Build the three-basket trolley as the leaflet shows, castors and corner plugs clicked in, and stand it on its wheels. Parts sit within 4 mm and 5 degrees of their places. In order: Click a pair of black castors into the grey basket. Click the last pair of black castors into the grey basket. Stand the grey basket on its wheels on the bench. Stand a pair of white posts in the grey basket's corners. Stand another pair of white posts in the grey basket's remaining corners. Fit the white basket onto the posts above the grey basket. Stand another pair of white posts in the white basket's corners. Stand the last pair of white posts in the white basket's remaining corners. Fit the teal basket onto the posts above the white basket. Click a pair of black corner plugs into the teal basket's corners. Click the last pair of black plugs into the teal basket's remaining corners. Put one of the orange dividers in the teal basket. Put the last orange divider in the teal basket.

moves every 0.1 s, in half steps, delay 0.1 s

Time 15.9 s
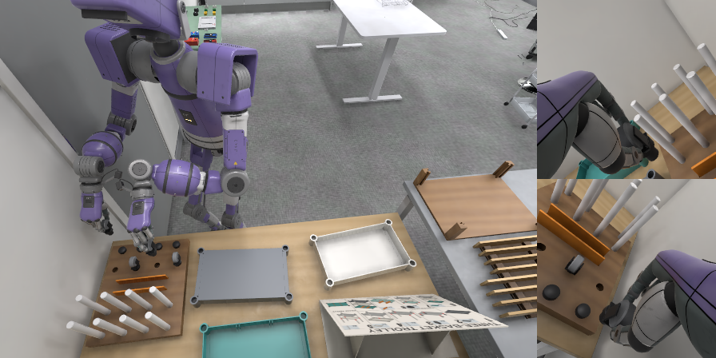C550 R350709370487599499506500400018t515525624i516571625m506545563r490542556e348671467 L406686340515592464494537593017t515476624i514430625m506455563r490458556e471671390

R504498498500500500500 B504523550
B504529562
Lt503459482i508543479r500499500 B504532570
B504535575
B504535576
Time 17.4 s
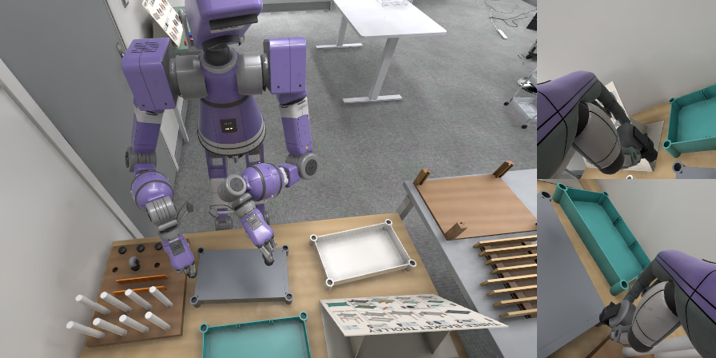C550 R433709330489599493554500416018t515525624i516571625m506545563r490542556e384671414 L497686331530592476450537578017t513475624i516430625m506455563r490457556e528671407

Rt505540482r500501500
hold
hold
R502510486500516500500 L520532489500516500500
R503520471500530500500 L542566476500532500500
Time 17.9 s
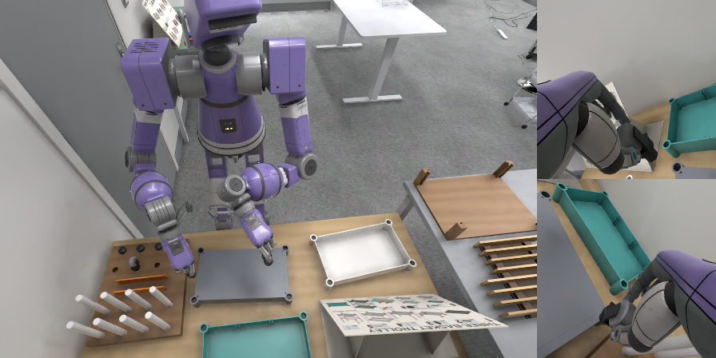C550 R433709330490599493554500416018t515525624i516571625m506545563r490543556e383671414 L497686331531592476450537578017t513475624i516430625m506455563r490457556e528671407

R507524462500538500500 L558586469500540500500t509459482
R505524461500538500500 L554582468499540502500e585476530
R502524462500540500500 L552582467499540502500e577470523
R502526462500540500500 L554586468499540502500e568470519
R506532464497538501500 L551588471499538502500e550476514
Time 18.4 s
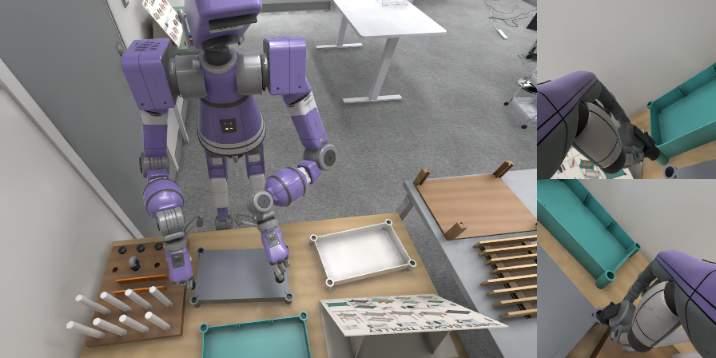C550 R434715321489599497526501403018t515525624i516571625m506545563r490543556e397675411 L508705324522592468476537590018t517476624i516430625m506455563r490457556e547667414

R506538468497534501500e543504479 L545584475499534502500e533482505
R504526480499520502500 L528554485499522502500
R499508491500508500500 Lt503458481
L500502500
R499500502
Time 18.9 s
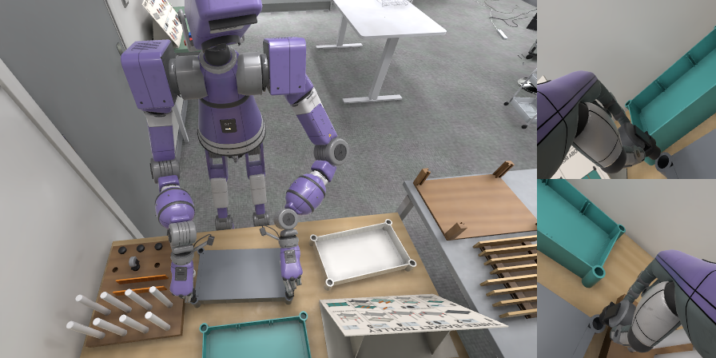C550 R435721315488599500503500400018t515525624i516571625m506545563r490543556e406676407 L517721318514592463497537593018t518476624i515430625m506455563r490457556e554663416

hold
hold
R499510502 L501510498
R498520504e487498499 L503518499
R498522504e482496497 L503520499t502459481
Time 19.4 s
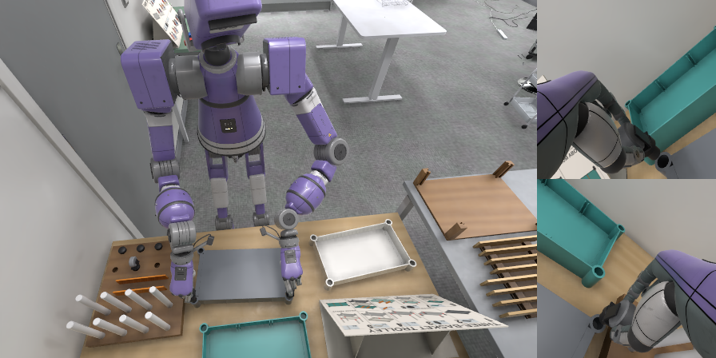C550 R434722315488599500503500400018t515525624i516571625m506545563r490543556e406676407 L517722318514592463497537593018t517476624i515430625m506455563r490457556e554663416

R497514501e483494493 L501514498
R500510500e493496497 L498512499
R500510500e498500499 L500510500
R500510500 L499510502
R500510500 L499510502
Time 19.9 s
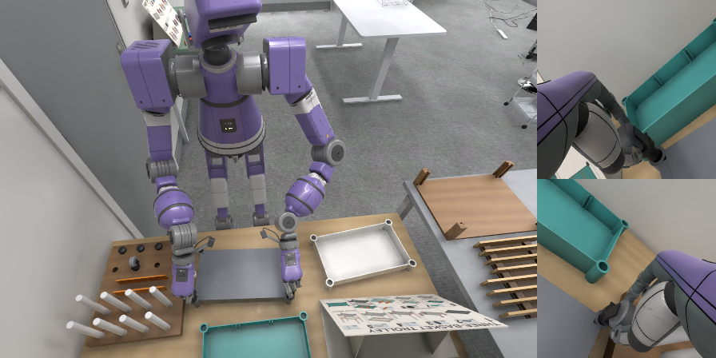C550 R434726316488599500503500400018t515525624i516571625m506545563r490543556e403675406 L517726318513592463497538593017t515475624i516430625m506455563r490457556e552664416

hold
hold
Lt506461482
L503508499
hold
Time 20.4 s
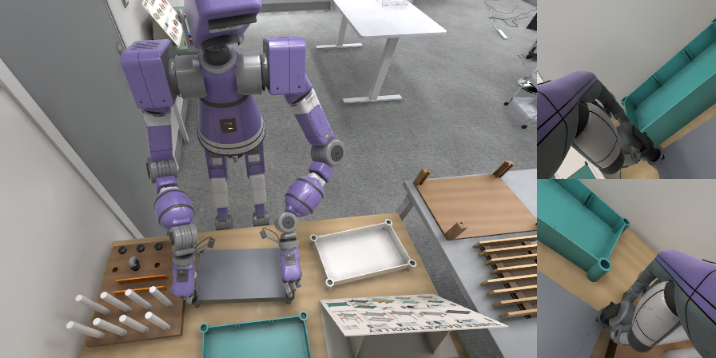C550 R434727316488599500503500400018t515525624i516571625m506545563r490543556e403675406 L517726318513592463497538592017t514474623i515429625m506455563r490457556e552664416

R501504498
R501508498
R501510498
R500510500
R500510500
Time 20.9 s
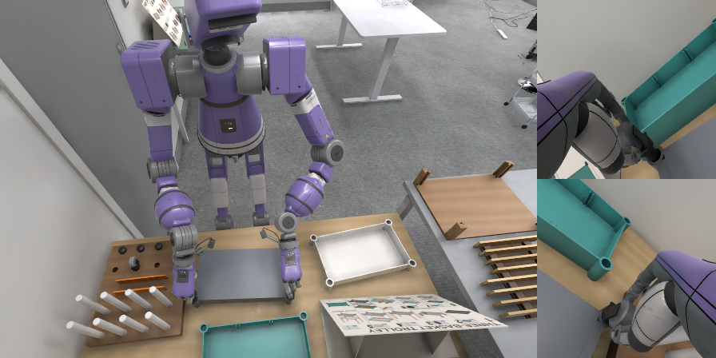C550 R434729316488599500503500400018t515525624i516571625m506545563r490543556e403675406 L517726318513592463497538592017t514474623i515429625m506455563r490457556e552664416

R500512500
R501510498
R501510498 Lt507461483
R500514500t506540482
R500518500
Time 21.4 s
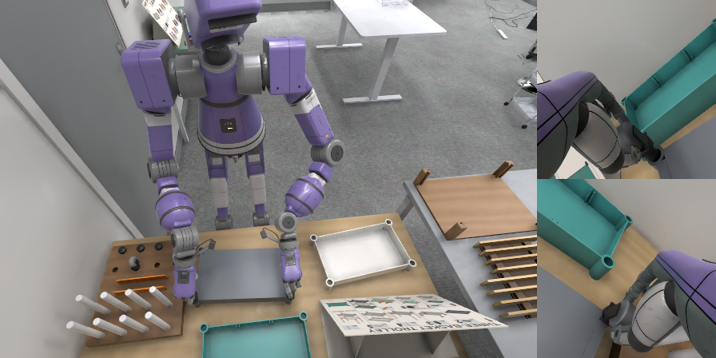C550 R434730315488599499503500400018t515525624i516571625m506545563r490543556e404675406 L517726318513592463497538592017t514474623i515429625m506455563r490457556e552664416

R500522500
R499524502i507458480
R501502498500500500500t505542481 L501502498500500500500
hold
hold
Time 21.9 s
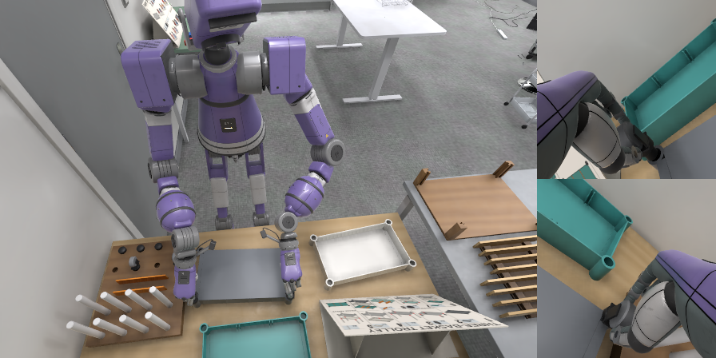C550 R434731315488599499503499400018t516524624i515570624m506545563r490543556e404676406 L517726318513592463497538592017t515474624i515429625m506455563r490457556e552664416

hold
hold
hold
L501498498
L501484498
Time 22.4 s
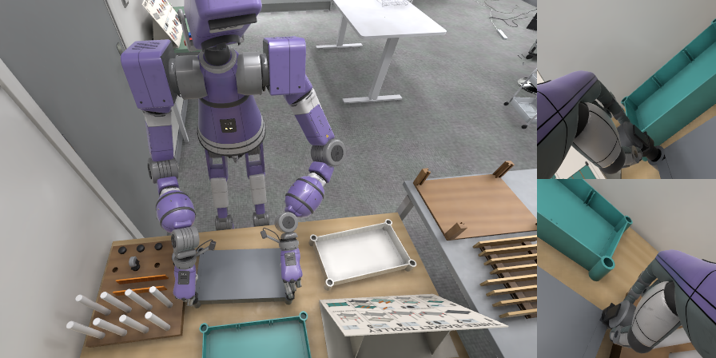C550 R434731315488599499503499400018t515524624i515570624m506545563r490543556e404676406 L517726318513592463497538592017t515474624i515429625m506455563r490457556e552665416

L501468498502500501500
L503472499
hold
L500498500
hold
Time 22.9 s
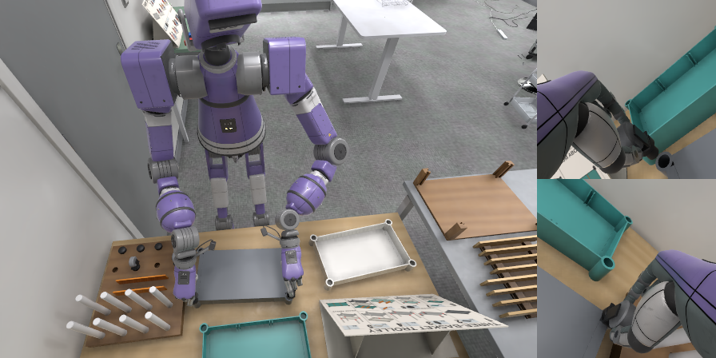C550 R434731315488599499503499400018t515524624i515570624m506545563r490543556e404676406 L517722318513592463497537593017t516475624i515429625m506455563r490457556e554663416

hold
hold
L497512501
L495522502
L495522502
L500516500
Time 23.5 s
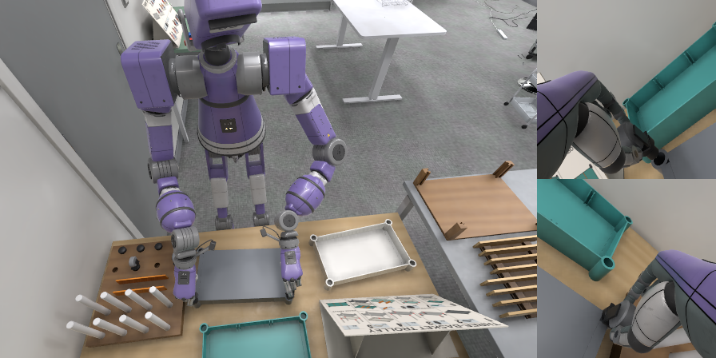C550 R434731315488599499503499400018t515524624i515570624m506545563r490543556e404676406 L517724318513592463497537593017t516475624i515429625m506455563r490457556e553664416

L502512501
L500510500
L500510500
L500510500
L500508500
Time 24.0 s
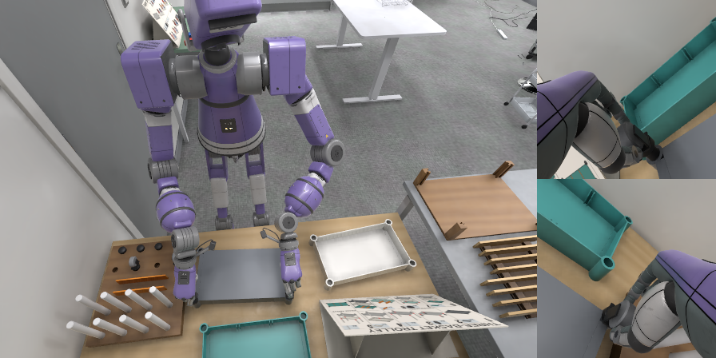C550 R434731315488599499503499400018t515524624i515570624m506545563r490543556e404676406 L517727318513592463497537593017t516475624i515429625m506455563r490457556e551665416

hold
hold
L500502500
L500504500
L500508500
L500510500
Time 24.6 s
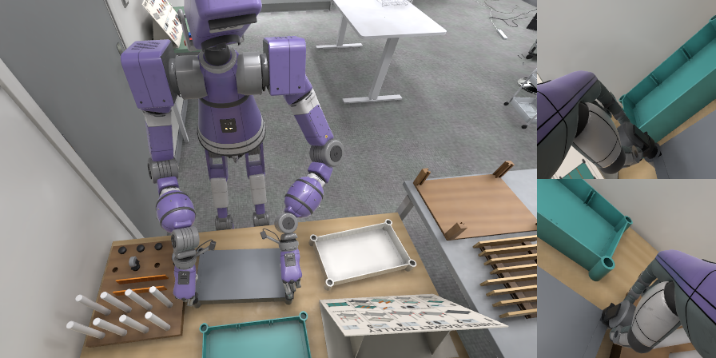C550 R434731315488599499503499400018t515524624i515570624m506545563r490543556e404676406 L517728318513592463497537593017t516475624i515429625m506455563r490457556e551665416

L500512500
L500512500
L500510500501498498500
L500510500
L500514500
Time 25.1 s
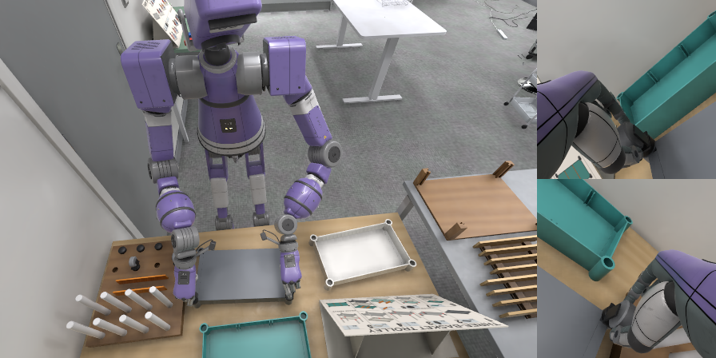C550 R434731315488599499503499400018t516524624i515570624m506545563r490543556e404676406 L517730319513592463497537593017t516475624i515429625m506455563r490457556e549666417

L501516498
L503520499
L503524499
L503524499e496500494
R501502498 L501500498500500500500t505460482e502498501
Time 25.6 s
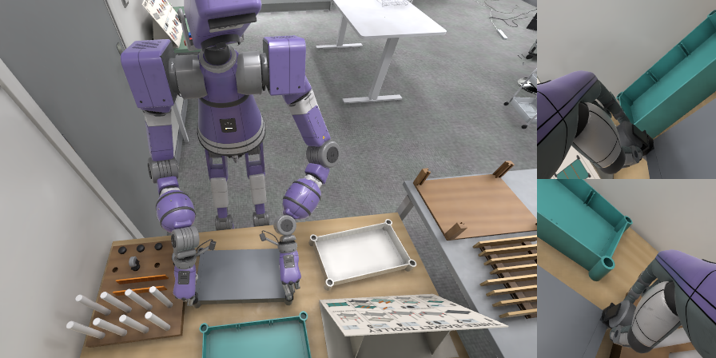C550 R434731315488599498503499400018t516524624i515570625m506545563r490543556e404675406 L517731318514592463496538592017t515474623i515428625m506455563r490457556e548667416

L503498499502500501500e501500503
hold
hold
L500502500
hold
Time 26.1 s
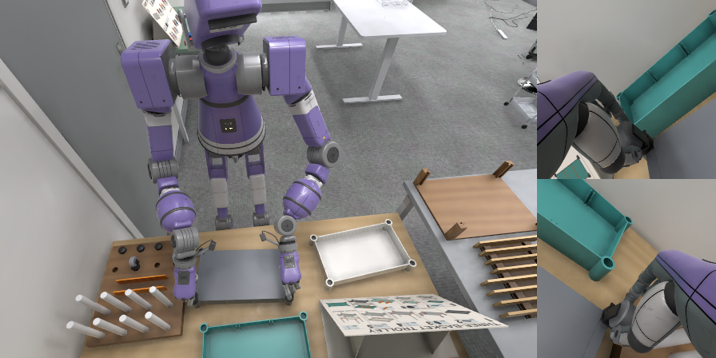C550 R435731315488599499503499400018t516524624i515570625m506545563r490543556e404675406 L517731318513592463496537593017t515474623i515428625m506455563r490457556e548667417

Rt502529491i505470490 Lt503473491i504531490
R500500500t500507499i501493499 L502500501t501493499i501508499
Rt500499500i499501500 Lt500501500i500499500
R502498501t501499500i498502500 L502498501t500501500i500498500
R500486500t501499500i499502500 L499486502t500501500i500498500
R498450499t501498500i500502500 L498452504500498500500t500502500i500498500
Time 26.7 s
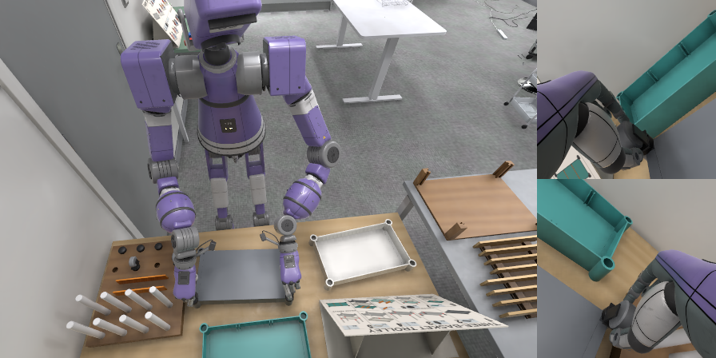C550 R435731315488599499503499400022t515522624i515572625m506545563r490543556e404675406 L517731318513592463496537593020t515476624i515426625m506455563r490457556e549666417

R499416502t500492500i500506500m500499503r500499502 L495426513500494500500t500508500i500494500m500501503r500501502
R500400511500496500500t500489500i500510500m500500506r500498506 L488432540500482500500t500512500i500491500m500500506r500502506
R499412530501490498500t499492500i500507500m500498507r500497507 L482454566501470498500t500510500i500494500m500502507r500503507e495514533
R496448563502482496500t500496500i500503500m500500506r500498506 L479472578501464498500t500505500i500499500m500500506r500502506e479524537
R495482593504472495500m500500505r500499504 L480476576500462500500m500500505r500501505e469526535
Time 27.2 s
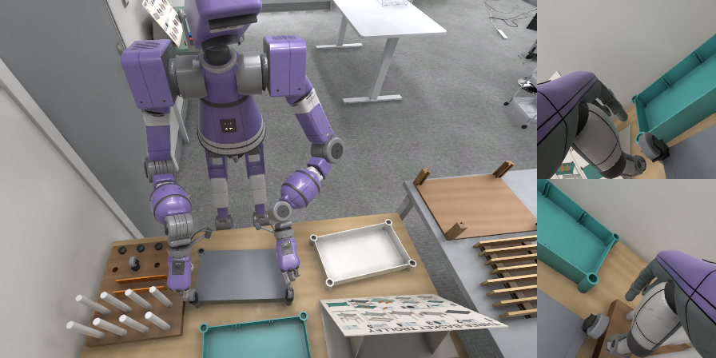C550 R435712317489599498506499400035t515513624i515581625m506544569r490541561e400675407 L515717326518592465486537592034t515487624i515418625m506456568r490459561e552666421

R494500605504468495500r500500503 L478478575500462500500r500500503
R495516602504468495500m500500502 L477476577500462500500m500500502
R496548578504476495500t500501500m500500501 L477478579501462498500m500500501
R499566549503486497500 L481480568501466498500m500500501
R499550523 L488490540501478498500
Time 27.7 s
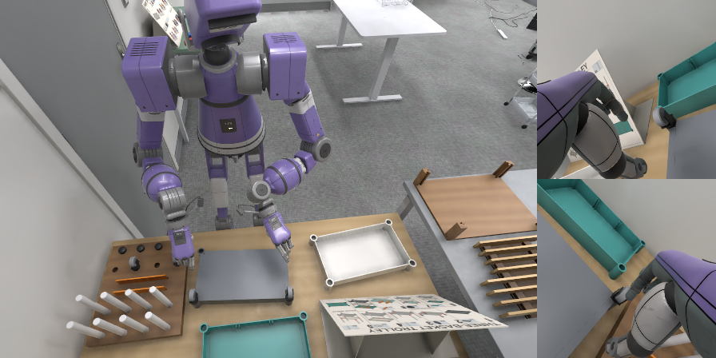C550 R434713340493600498530500405036t515512624i515581625m506544574r490540566e386673425 L510711346527592472457537582035t515488624i515419626m506456574r490460566e543672431

R499520508501498498500 L497498514
R500502500
hold
hold
hold
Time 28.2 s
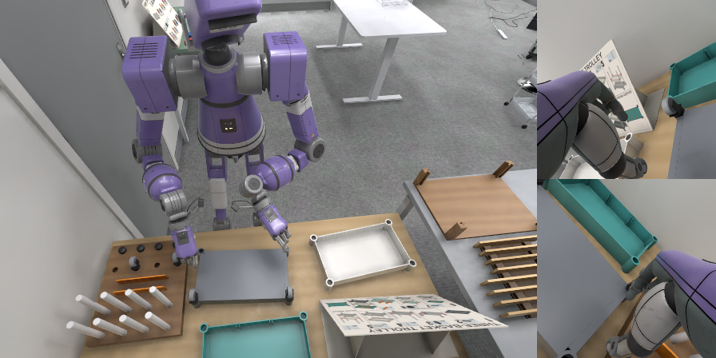C550 R434719343494600499533500406035t515512624i515581625m506544574r490540566e385673428 L509709351531592476450537578035t515488624i515419626m506456574r490460566e538674433

B500498495
B501492484
B501485468
B502478454
B502472441
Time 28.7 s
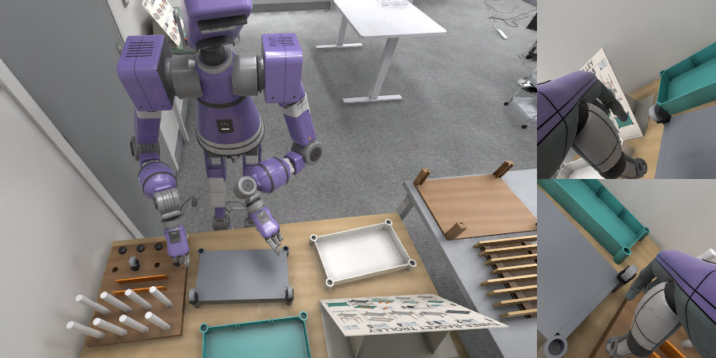C550 R424719344494600499527500404035t515512624i515581625m506544574r490540566e381673431 L500710348529592474455537581035t515488624i515419626m506456574r490460566e535674429

B502468431
B501466427
B501464424
B502464425
B502466427
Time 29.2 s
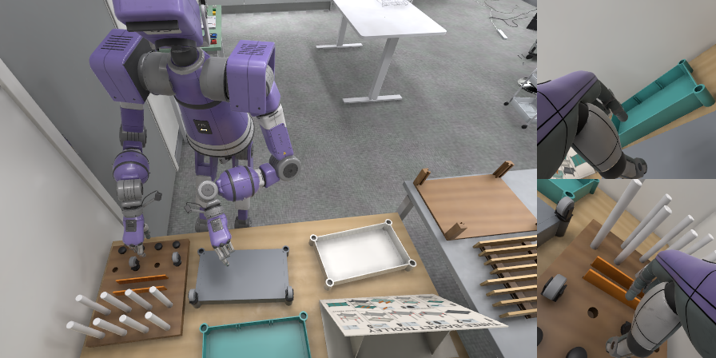C550 R384719355494600500502500400035t515512624i515581625m506544574r490540566e365673449 L458710340522592467476537590035t515488624i515419626m506456574r490460566e514674411

B502470436
B501475446
B501481458
B501489474
hold
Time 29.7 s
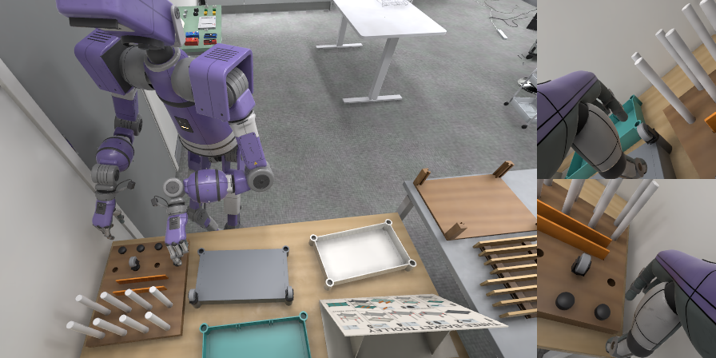C550 R355719371495600501482500402035t515512624i515581625m506544574r490540566e354673468 L424709341515592464494538592035t515488624i515419626m506456574r490460566e491674399

hold
hold
hold
hold
hold
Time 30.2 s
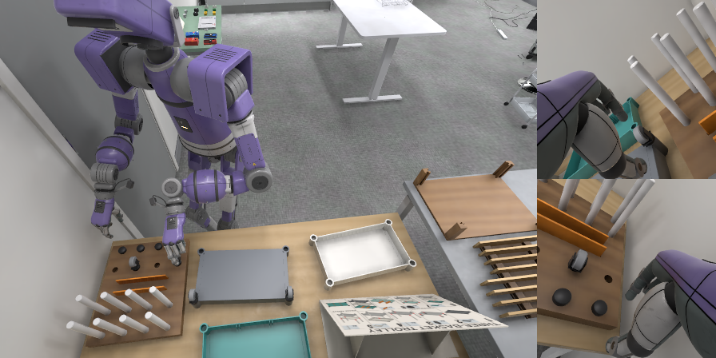C550 R354719371494600501482500402035t515512624i515581625m506544574r490540566e353673469 L424710341515592464495537593035t515488624i515419626m506456574r490460566e490674398

hold
R505502495500498500500t500499500i500501500 L498504502i500499500
R524508467500488498500 L483520512500498500500t500501501
R544514436499478496500 L469538522500496500500
R556518420499474494500 L459548528500494500500t500501500
R559518415499472494500 L458552530500494500500
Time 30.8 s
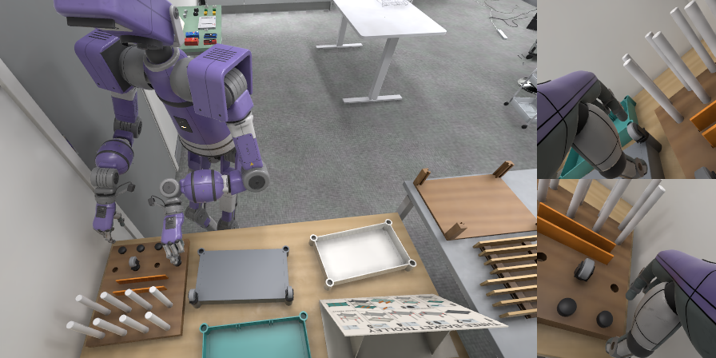C550 R359721365496600501489500401036t515512624i515582625m506544574r490540566e354674463 L420713343515592464494537592036t515489625i515418626m506456574r490460566e486676400

R560518417499472494500 L460550530500496500500
R556516422499474494500 L462546529500496502500
R536510451497484496500 L476528517
R515504480 L489512508
L500502500500500500500
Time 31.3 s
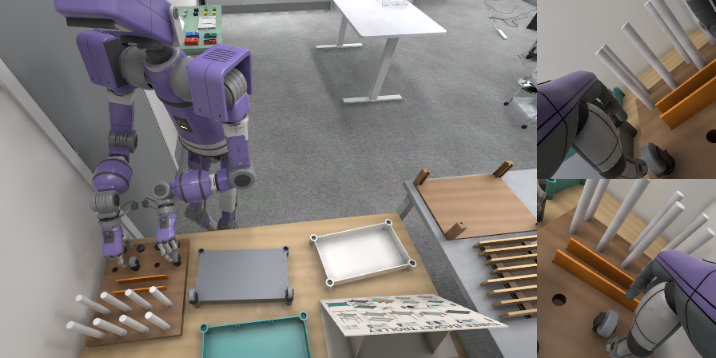C550 R372725346500600500511500401036t515512624i515582625m506544574r490540566e356675443 L411725350516592464489537592036t515489624i515418626m506456574r490460566e474678405

R500500502500500500500
hold
hold
hold
R500528500t500505500i500495500 L500526500t500495500i500505500e495500495
R498552498 L500552500e489500495
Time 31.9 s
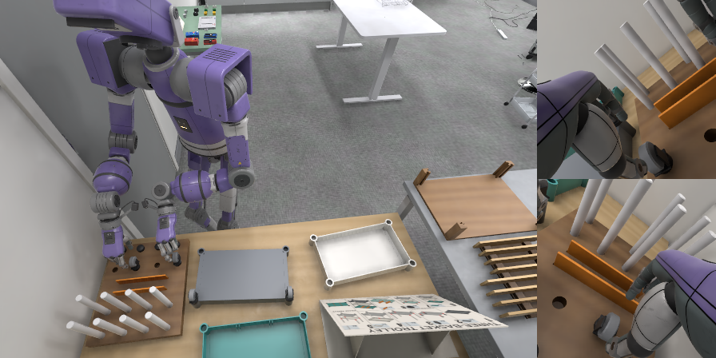C550 R373725346500600500511500401036t515512624i515582625m506544574r490540566e356675443 L411725350516592464489537592036t515489624i515418626m506456574r490460566e474678405

R500556498t500505500i500495500 L502556500t500495500i500505500
R500538498t500504500i500495500 L500538500t500496500i500505500
R500522502t500504500i500495500 L500520500t500496500i500505500
Ri500495500 L500508500i500505500
Rt500504500i500495500 Lt500496500i500506500
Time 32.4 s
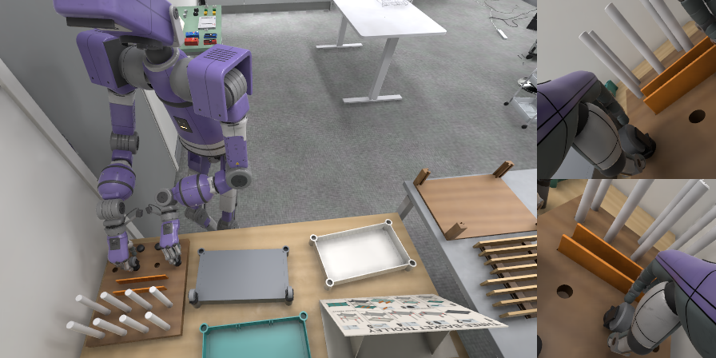C550 R372735345500600500511500401026t515518624i515575625m506544574r490540566e358675442 L411735350516592464489538592026t515483624i515426626m506456574r490460566e472679405

Rt500504500i500495500 Lt500496500i500506500
Rt500504500i500495500 Lt500496500i500506500
Rt500506499i501493499 Lt500493499i501508498
Rt501523494i503477493m500500498r500500498 Lt502476494i504524492m500500497r500499498
Rt504538485i506463484m500500497r500500497 Lt504461485i507537482r500500497
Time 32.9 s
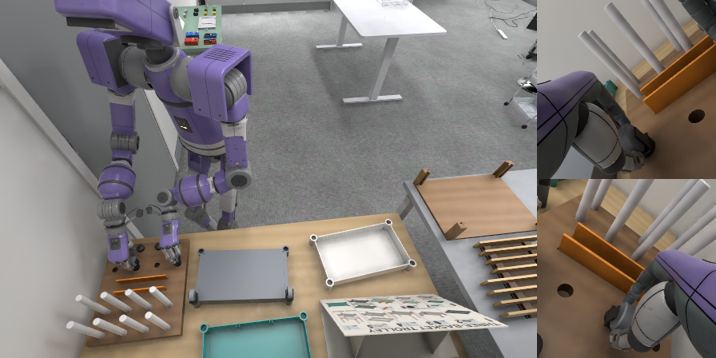C550 R372735345500600500511500401020t515522624i515571626m506544574r490540566e358675442 L411735350516592464489537592021t515480624i515431626m506456574r490460566e472678405

Rt505542482i507459480m500500497 Lt505457482i507540480m500500497
Rt505543481i508458479m500500497r500500497 Lt505456481i507541479m500500497r500500497
Rm500500497r500500497 Li508540480m500500497r500500497
Rm500500497 Lm500500497
Rm500500497r500501497 Li508541479m500500497r500500497
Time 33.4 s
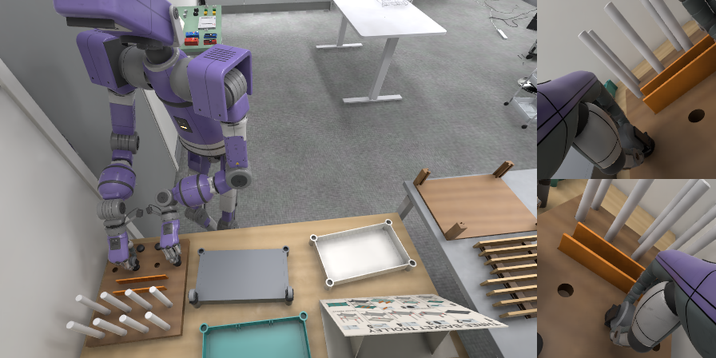C550 R372735346500600500511500401018t516524624i514570625m506544569r490540561e358675442 L411735350516592464489537592018t516477624i515432625m506456569r490460561e472678405

R500490498 L500492500
R500472500m500500497r500501497 L500472500t504458482i508542479m500500497r500499497
R495452505500504500500 L504452497500504500500
R486440518500510500500 L511438490500510500500m500500497
R478434529500518500500m500501498r500501499 L518434483500518500500m500499498r500499499
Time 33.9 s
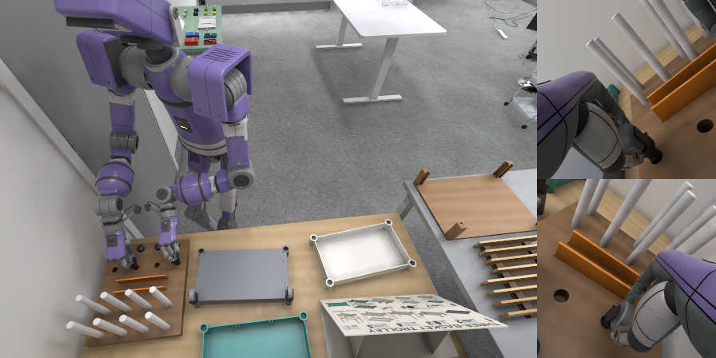C550 R372729346500600500509500400017t516524624i514570625m506544565r490541557e357675443 L411729350515592464491537592018t516477624i515431625m506456565r490459557e474678405

R469432540500526500500 L523432477500526500500e568484465
R464432547502530500500 L525432473500530500500e575476458
R462432549502532500500 L526432470500532500500r500499499e575470456
R469444540500526500500 L523444475500526500500
R481470523 L512470486
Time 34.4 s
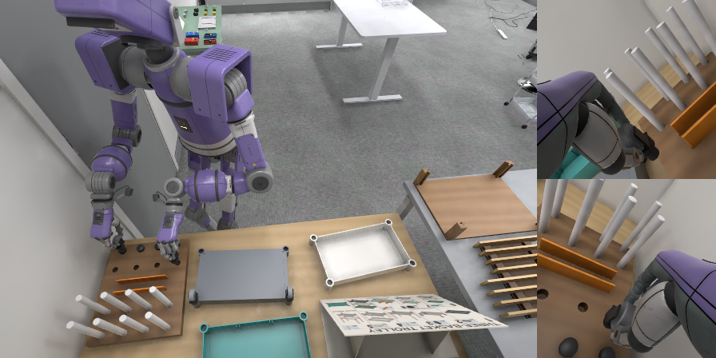C550 R363711357500600500486500401018t516524624i514570625m506545563r490542556e356675454 L417711343506592462513537592018t516477624i515431625m506455563r490457556e491674397

L503490496
R500500500502502500500
hold
hold
hold
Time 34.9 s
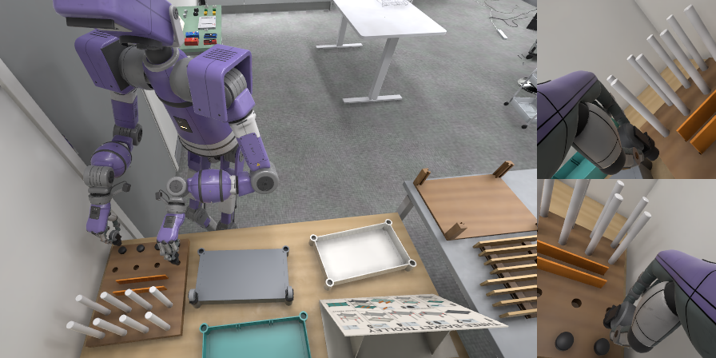C550 R362709359500600500481500402018t516524624i514570625m506545563r490542556e356675456 L418709342505592462516537591018t516477624i515431625m506455563r490457556e495672394

hold
B498503507
Rt503541482r500501499 B494508519
B489515535
B485521549
B481526560
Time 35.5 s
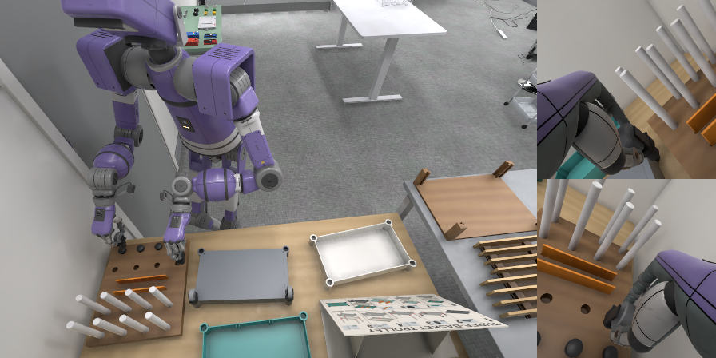C550 R369709356501600500486500401018t515524624i514570625m506545563r490543556e359675453 L426709343507592462512537592018t516477624i515431625m506455563r490457556e501672399

B478529570
B475532576
B475532578
B475531575
R498500500 B477529571
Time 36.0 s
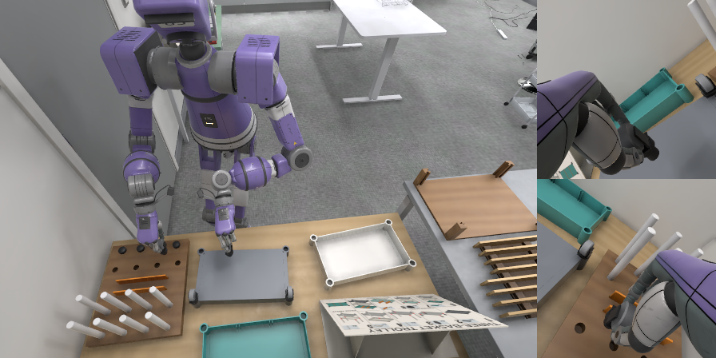C550 R410709351500600500511500401018t514524624i514570625m506545563r490543555e377675441 L469709351516592465489537592018t516477624i515431625m506455563r490457556e527672423

B480526562
B484522552
B488516539
L498500499501500498500 B493510524
hold
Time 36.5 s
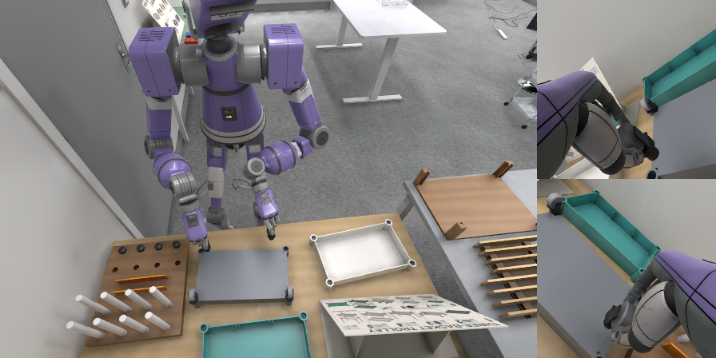C550 R445709354500600500531500405018t514524624i514570625m506545563r490543555e393675435 L502709366523592469470537588018t516477624i515431625m506455563r490457556e545672449

Lt503458482m500500499
hold
hold
hold
R481512510500512500500 L516514493500512500500
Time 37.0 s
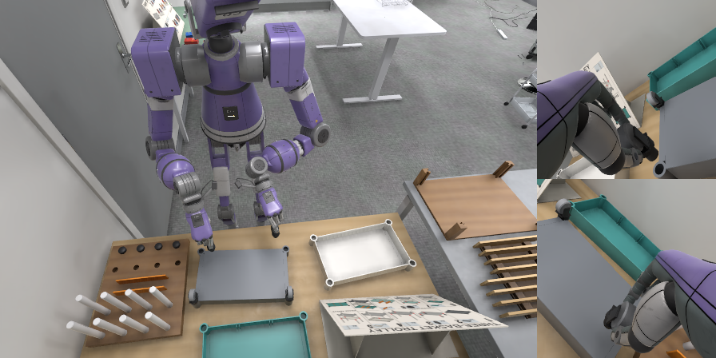C550 R447709354500600500533500405018t514524624i514570625m506545563r490543555e394675435 L504709367524592469469537588018t514477624i515431625m506455562r490457556e545672451

R461528516500524500500 L531528487500524500500
R450536521500528500500 L543534485500530500500
R450536521500528500500 L540534486499528502500
R453540520499528502500 L538540487499528502500
R460544518499524502500 L532542489500524500500
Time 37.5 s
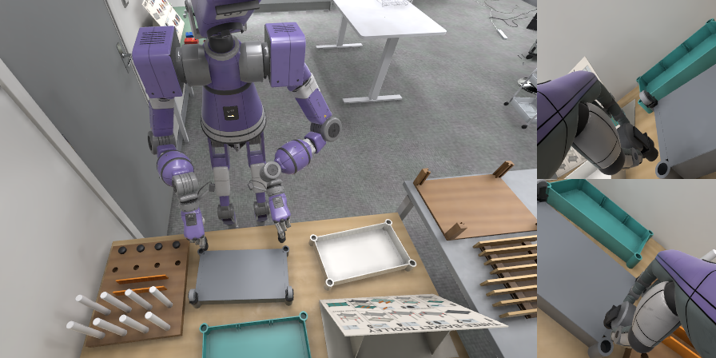C550 R439715357501600500516500401018t514524624i514570625m506545563r490543555e393676444 L511715364518592466485537592018t514477624i515431625m506455562r490457556e556666452

R474530511499516502500 L522530494500516500500
R490512504500506500500
hold
Rt505541482 L500500500
hold
